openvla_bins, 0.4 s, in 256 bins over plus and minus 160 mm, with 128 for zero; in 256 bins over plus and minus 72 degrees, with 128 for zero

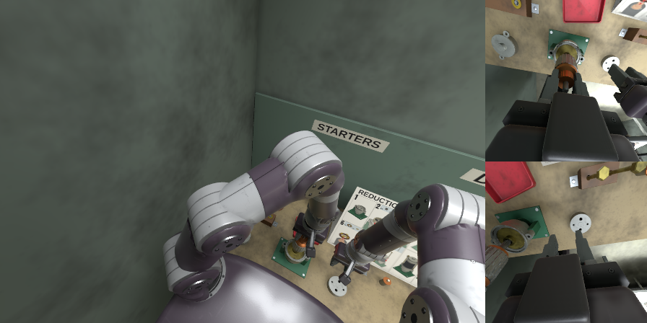R 350 373 709, 0 65 76, 87 37 -32, 36. L 215 274 699, 0 65 76, 87 37 -32, 30. Base. Camera 929, 0 -66 -75

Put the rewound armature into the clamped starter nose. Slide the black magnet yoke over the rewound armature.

128 128 128 128 128 128 99 128 130 130 128 128 128 53 128 128 128
